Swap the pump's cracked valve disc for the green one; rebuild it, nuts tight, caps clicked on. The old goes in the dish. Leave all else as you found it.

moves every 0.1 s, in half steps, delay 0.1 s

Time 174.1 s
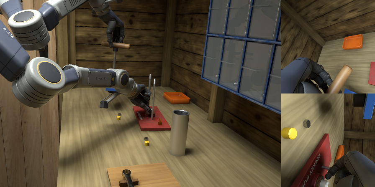C516 R513582486574567511485500599015t515526624i515568626m506544574r490540566l478539560e442535389 L475521510500600500441500419019t516475624i521436624m505446626r487446622l472443609e419508435

Ri501494500
Rt499504500i500494500
Rt500504500i500496500
Rt500499500i500496500
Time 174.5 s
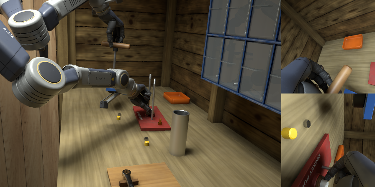C516 R513582486574567511485500599009t515529624i515562626m506544574r490540566l478539560e442535389 L475521510500600500441500419019t516475624i521436624m505446626r487446622l472443609e419508435

Rt502515495i503483494m500500499r500500498l501500498
Rt503531487i506469485m500500497r500500497
Rt506542478i509459474l501500497
Rt505541478i509461475m500500497r500500497l501500497
Rt505542478i509460475m500500497r500500497
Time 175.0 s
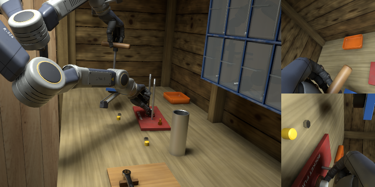C516 R512582487573567511485500599005t516531624i516559625m506544571r490540564l479539557e442535389 L475521510500600500441500419019t516475624i521436624m505446626r487446622l472443609e419508435

Rt504539480i508463478m500500497r500500497l501500498
Rt503532486i506469484m500500497r500500497l500500498
R500498500500502500500t502524491i505476490m500500497l500500498
Rt501520493i503481492m500500497r500501497l500500498
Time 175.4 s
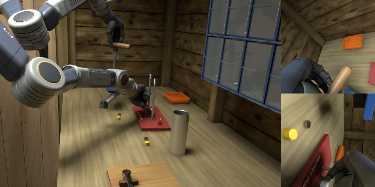C516 R513582486574567511485500599005t516531624i516559625m506544568r490540560l479539555e442535389 L475521510500600500441500419019t516475624i521436624m505446626r487446622l472443609e419508435

R498498498t502524491i505476490m500500497l500501498 Lt498488497
Rt503529488i506472486m500500497r500501498l500501498
Rt502522492i504478491m500500497r500501498l500501498
Rt501520493i504480492
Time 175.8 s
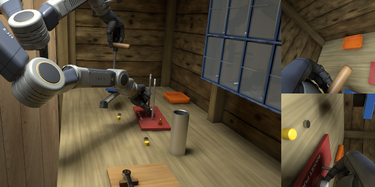C516 R513582486573567511486500599006t516531624i516559625m506545564r490541558l479540552e441535389 L475521510500600500441500419019t516475624i521437624m505446626r487446622l472443609e419508435

Rm500501498r499501499l500501499
Rr499501499
R496500500t501524491i503475489r499502499
Rt502529488i504471486
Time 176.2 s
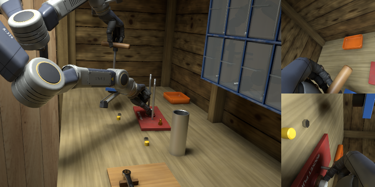C516 R513582486574567511486499599006t516531624i517560626m506545562r490542556l478541551e441535389 L475521510500600500441500419019t516475624i521437624m505446626r487446622l472443609e419508435

Rt503533486i505468483m500500501
R498498500t504535484i507466482
R498496500t502527489i505473487m500500499r500501499l500501499
R498492500t501520493i503480492
R498488500m500500499
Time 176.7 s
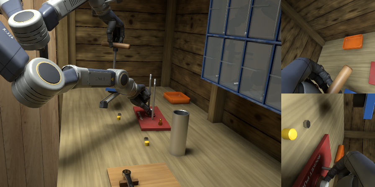C516 R513582486573567511486500599006t516531624i516559625m507545562r490544555l478542550e441535389 L475521510500600500441500419019t516475624i521437624m505446626r487446622l472443609e419508435

R498484500t501522492i504478491m500500501
R498482500t502527490i505473488r500500501l501499501
Rt502531487i506469485
Rt502534484i507466481
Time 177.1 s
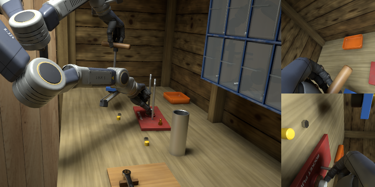C516 R513581486573567510486500599006t517532624i517559626m507545562r490544556l478542551e442535389 L475522511500600500441500419019t516475624i521437624m505446626r487446622l472443609e419508435

Rt502538480i507463477
Rt504541477i508460474
Rt505536482i507465480r500500499
Rt505528488i505472486m500500499r500500498l500501499
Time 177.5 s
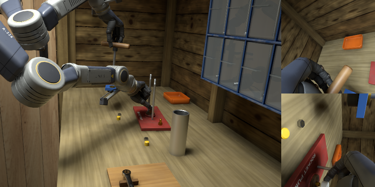C516 R513579486574567511486500599004t511533623i516559625m507545562r490544556l478542551e442535389 L475521510500600500441500419019t516475624i521437624m505446626r487446622l472443609e419508435

R496504500t507520493i503479491
R496506500t509519494i503481492r500500499
hold
hold
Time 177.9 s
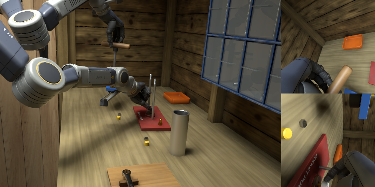C516 R513580486574567511486500599006t515531624i517559625m507545562r490543555l478543550e442535389 L475521510500600500441500419019t516475624i521437624m505446626r487446622l472443609e419508435

hold
hold
hold
hold
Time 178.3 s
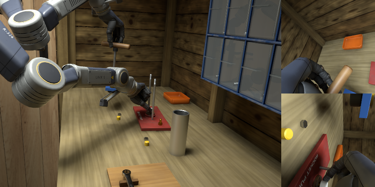C516 R513581486573567511486500599006t516531624i518559625m507545562r490543555l478543550e442535389 L475522510500600500441500419019t516475624i521437624m505446626r487446622l472443609e419508435

hold
hold
R496492500t503518494i501484494m500500501r500500501l500499501 Li501501500
R496486498t503514495i500487495
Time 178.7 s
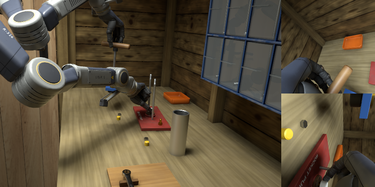C516 R513580486574567511486500599006t516531624i518559625m507545562r490543555l478542550e442535389 L475521510500600500441500419019t516475624i521437624m505446626r487446622l472443609e419508435

R494480498t502511497i499490497
R488476494t502509497i500492497
R473482483t500508498i500493498l501500500
R459494471t500507498i501494498
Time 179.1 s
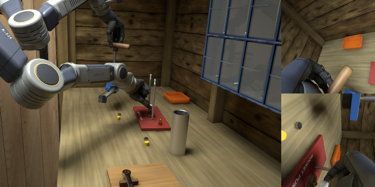C516 R510576485574567511486500599007t517531624i516560626m507545562r490543556l478542551e440537386 L475522510500600500441500419019t515475624i522437624m505446626r487446622l472443609e419508435

R466504455t500506499m500499501r500499501l501500501
R480510441m500499502e476518449
R494514432i501493498
R504518432t500506498i501495498m500500502r500500501l500500501
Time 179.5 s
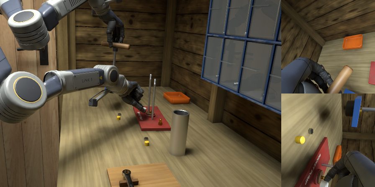C516 R505578472574567511486500599007t517530624i516560625m507544564r490542557l478542551e433542375 L475521510500600500441500419019t515475624i522437624m505446626r487446622l472443609e419508435

R506524452t499505499i500496499
R503528476m500500502r500500502l501499502
R498524490t499504499r500499502
R498516498m500500502
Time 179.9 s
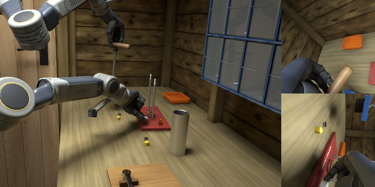C516 R506584465574567511486500599007t516531624i515561626m507544566r490542559l479541553e431543371 L475521510500600500441500419019t515475624i522437624m505446626r487446622l472443609e419508435

R498508500
Lt500488498
hold
hold
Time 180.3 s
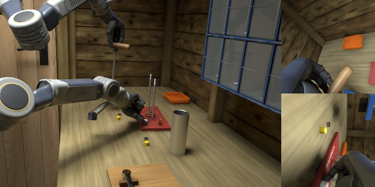C516 R506585465574567511486500599007t516530624i515561626m507544567r490542559l479540554e431543371 L475521510500600500441500419019t516475625i522437624m505446626r487446622l472443609e419508435

Rr500500501l500500501
hold
R498494502
R498492502
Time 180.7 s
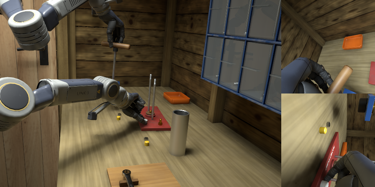C516 R506585465574567511486500599007t516530624i515561626m507544567r490542560l479540554e431543371 L475521510500600500441500419019t516475625i522436624m505446626r487446622l472443609e419508435

R498492502
hold
hold
R498500500
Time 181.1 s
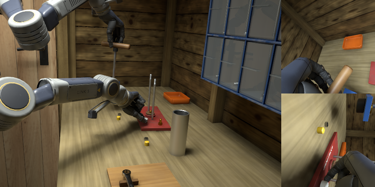C516 R506584466574567511486500599007t516530624i515561626m507544567r490542560l478540554e431543371 L475521510500600500441500419019t516475625i522436624m505446626r487446622l472443609e419508435

hold
Rt499503499i500496499
Rt500501500i500499500
Rt500499500i500501500
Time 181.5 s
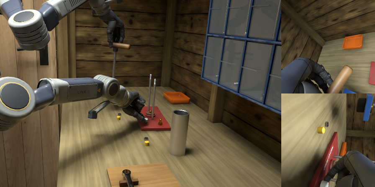C516 R507584466574567511486500599008t515530624i515561626m507544567r490542560l478540554e431543371 L475521510500600500441500419019t516475625i522436624m505446626r487446622l472443609e419508435

Rt501498500i500502500
Rt501497500i500503500
Rt500496500i499504500
Rt499495500i499507500m500499503r500500502l500500502
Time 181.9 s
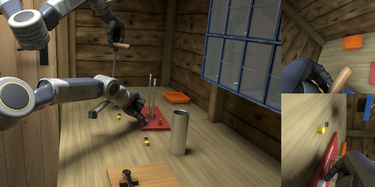C516 R507584466574567511486500599012t516527624i515564626m507544567r490542560l478540554e431543371 L475521510500600500441500419019t516475625i522436624m505446626r487446622l472443609e419508435

Rt499497500m500498504l500498503
hold
Rm499499503r500500502l501499503
hold
Rm500500502r500500502
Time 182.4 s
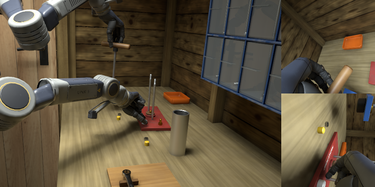C516 R507584466574567511486500599017t515524624i515570626m506542572r490542563l479539558e431543371 L475521510500600500441500419019t516475625i522436624m505446626r487446622l472443609e419508435

R498494500t500497500i501503499m500501502
R498476502t500496500r500499501l500500501
R498460508i500503500r500499501
R495466528
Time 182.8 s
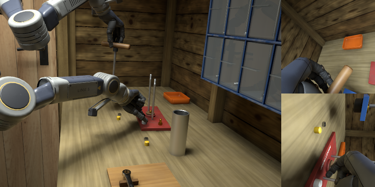C516 R507580466574567511486500599022t515521624i515573625m506543574r490541565l479539560e432542371 L475521510500600500441500419019t516475625i522436624m505446626r487446622l472443609e419508435

R492482546r500499501
R492492556
R492496556
R492498552
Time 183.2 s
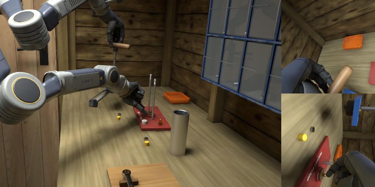C516 R505578478573567510486500599023t515520624i515574626m506543574r490540566l479539560e435541379 L475521510500600500441500419019t516475625i522436624m505446626r487446622l472443609e419508435

R492498544
R493496532
R495496518
R496498508
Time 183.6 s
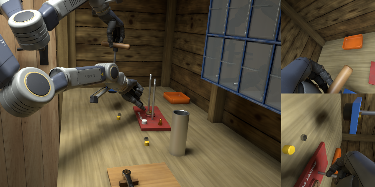C516 R504577485573567511486500599023t515520624i515574626m506543574r490540566l479539560e437540385 L475521510500600500441500419019t516475625i522436624m505446626r487446622l472443609e419508435

hold
hold
hold
hold
hold
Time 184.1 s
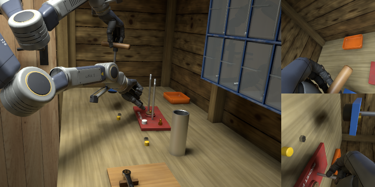C516 R504577485574567511486500599023t515520624i515574626m506543574r490540566l479539560e437540385 L475521510500600500441500419019t516475625i522436624m505446626r487446622l472443609e419508435

R498500498
hold
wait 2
R514508502
R532518505
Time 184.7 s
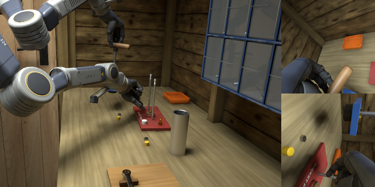C516 R505578485573567511486500599023t515520624i515574626m506543574r490540566l479539560e438539386 L475521510500600500441500419019t516475625i522436624m505446626r487446622l472443609e419508435

R532520505
R524520503
R516518501
R510514500
